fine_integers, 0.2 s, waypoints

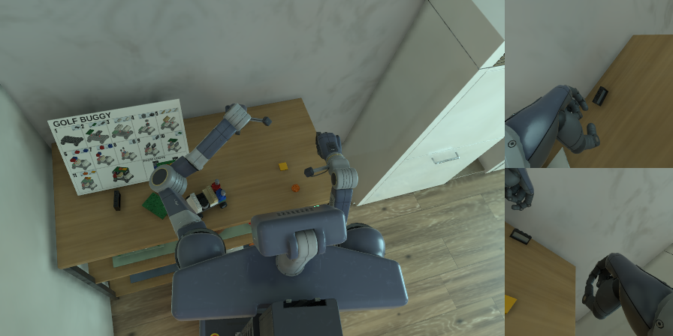R 521 -208 150, 50 0 -87, 86 9 50, 0, tips 17 40 106, 19 51 107, 7 44 67, -10 42 60, -22 40 55. L 625 79 121, 0 5 -100, -99 13 0, 16, tips 17 -25 106, 17 -69 108, 7 -43 74, -10 -41 66, -21 -39 59. Base. Camera -162 173 1268, 46 -11 -88, -6 -99 9
52064,-20796,15034,18341,19968,4893,0,1717,3977,10552,1920,5135,10743,676,4422,6746,-1001,4156,6039,-2171,4032,5458,62538,7855,12141,-20523,23347,535,1553,1730,-2545,10625,1712,-6857,10793,662,-4338,7446,-971,-4068,6612,-2094,-3916,5935,0,0,0

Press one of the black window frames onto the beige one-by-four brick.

52077,-20803,15043,18331,19973,4900,0,1802,4086,10508,2011,4961,10673,673,4417,6719,-1017,4178,6042,-2080,4009,5410,67897,6592,9911,-23729,20299,256,1559,1725,-2552,10619,1710,-6861,10789,663,-4352,7394,-976,-4061,6546,-2142,-3877,5890,-1,1,-1
